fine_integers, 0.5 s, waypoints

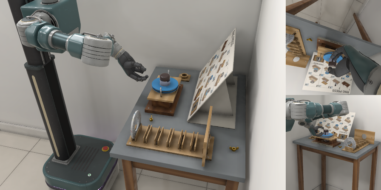R 468 -11 923, 97 -25 -4, 2 22 -98, 31, tips 15 24 124, 24 70 125, 7 70 125, -10 40 66, -21 39 60. Base. Camera 842 -1023 1540, -29 77 -56, 95 32 -5
46822,-1106,92296,-9220,14980,-12160,3124,1452,2390,12409,2403,7005,12500,651,7024,12511,-990,4032,6633,-2144,3884,5979,0,0,0

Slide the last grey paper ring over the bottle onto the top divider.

47108,-7291,95419,445,18541,-11614,3094,1466,2348,12364,2404,6986,12496,653,7004,12504,-991,4030,6639,-2118,3888,5990,2,-24,-2
